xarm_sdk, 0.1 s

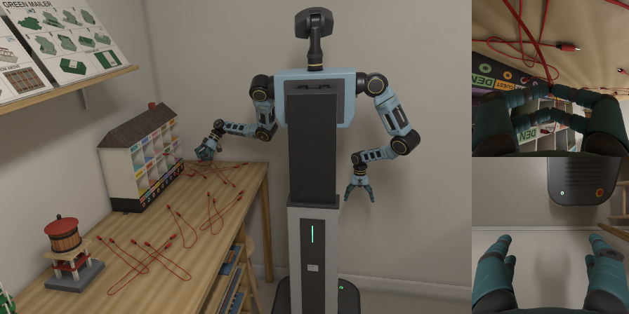R 265 -200 727, 0 0 -100, 0 100 0, 112, tips 19 -66 131, 19 66 131, -19 66 131, -19 -66 131. L 208 629 936, -56 45 -70, -62 -78 0, 2, tips 19 9 109, 19 -10 109, -19 -5 107, -19 5 107. Base. Camera -1554 -120 1681, 89 27 -36, 26 -96 -8
right.set_servo_cartesian([264.7, -199.6, 727.3, -179.9, -0.1, -180.0])
right.set_gripper_position(850)
right.move_thumb(18.6, -65.9, 131.1)
right.move_index(18.6, 65.7, 131.2)
right.move_middle(-18.6, 65.7, 131.2)
right.move_ring(-18.6, -65.7, 131.2)
left.set_servo_cartesian([207.9, 628.6, 935.7, -179.7, 45.8, -38.2])
left.set_gripper_position(14)
left.move_thumb(18.5, 8.5, 108.7)
left.move_index(18.6, -9.5, 108.8)
left.move_middle(-18.6, -5.4, 107.2)
left.move_ring(-18.6, 5.3, 107.1)
base.move(0.0, 0.0, 0.0)

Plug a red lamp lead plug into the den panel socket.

right.set_servo_cartesian([264.8, -199.4, 727.3, -179.9, 0.0, -180.0])
left.set_servo_cartesian([223.8, 647.3, 940.8, -179.9, 46.3, -50.8])
left.set_gripper_position(2)
left.move_thumb(18.5, 2.0, 103.7)
left.move_index(18.6, 1.4, 100.9)
left.move_middle(-18.6, 3.0, 100.8)
left.move_ring(-18.6, -2.8, 100.8)
